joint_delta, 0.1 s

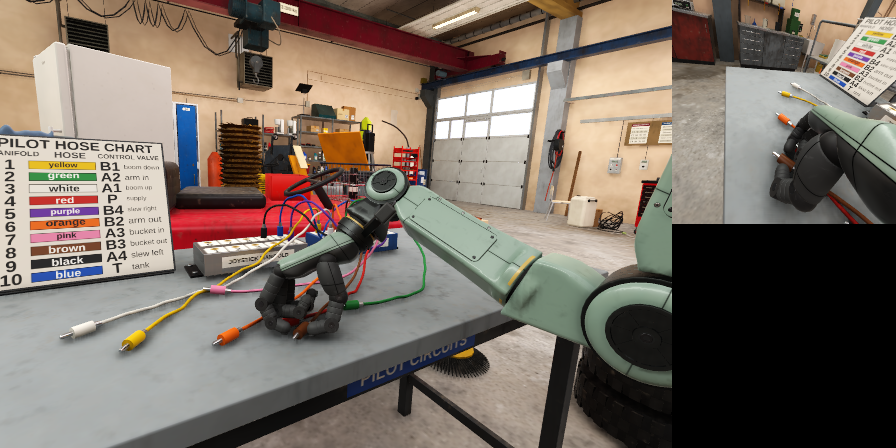R joints 1 3 109 40 -93 -26, 494 157 851, -24 30 -92, 75 66 1, 11, tips 22 35 129, 23 78 131, 7 52 90, -13 49 80. Torso joints 650. Camera 133 435 1100, 71 -68 -18, -69 -73 4

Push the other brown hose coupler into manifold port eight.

R505507487499495501499t500500500i499499500m501500501r500500500
